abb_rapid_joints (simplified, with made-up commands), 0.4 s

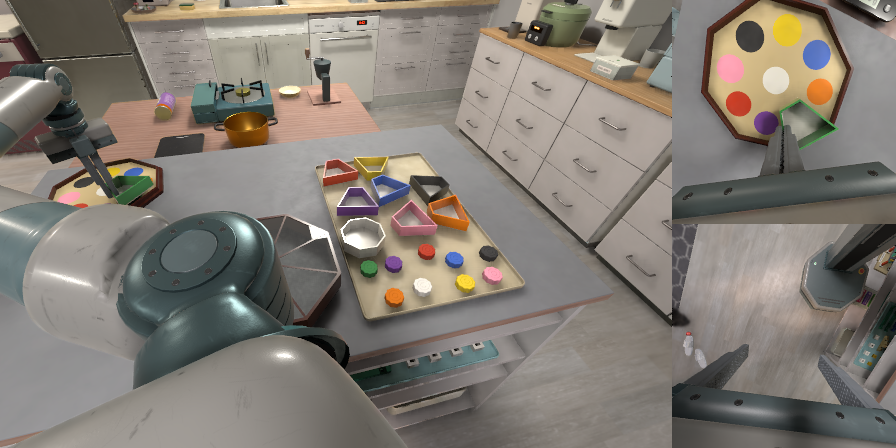R joints -13 125 28 117 -55 84 -142, 437 -394 295, 0 0 -100, 0 100 0, 128. L joints 94 137 -89 69 86 -93 -141, -122 880 56, 0 0 -100, 96 29 0, 2. Torso joints 646. Base. Head 62 44. Camera 89 74 537, 34 63 -70, 88 -47 0
T_ROB_R: MoveAbsJ [-12.9,124.8,28.0,117.4,-54.6,84.4,-141.7], v10, fine, tool0;
T_ROB_R: g_MoveTo 128.0;
T_ROB_L: MoveAbsJ [94.1,136.9,-89.0,69.4,85.8,-92.6,-140.6], v10, fine, tool0;
T_ROB_L: g_MoveTo 2.5;
Set_torso [645.8];
Set_base [0.0,0.0,0.0];
Set_head [62.1,44.1];

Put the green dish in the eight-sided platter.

T_ROB_L: MoveAbsJ [95.3,137.0,-90.6,69.4,85.2,-91.4,-140.6], v40, fine, tool0;
T_ROB_L: g_MoveTo 3.1;
